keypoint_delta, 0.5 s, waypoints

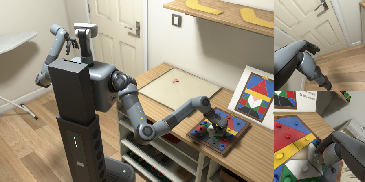R 435 1055 1109, 8 100 4, 90 -6 -44, 2, tips 16 32 124, 24 57 125, 6 44 70, -13 40 63. L -507 877 1826, 0 100 0, -42 0 -91, 96, tips 17 13 122, 29 -106 123, 6 -107 125, -18 -107 121. Base. Camera 1105, -2 57 82, 100 3 0

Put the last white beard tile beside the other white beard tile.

R513508504485500489477503493t501504499i500495498m500500500r500500500 L500500500 B500500500
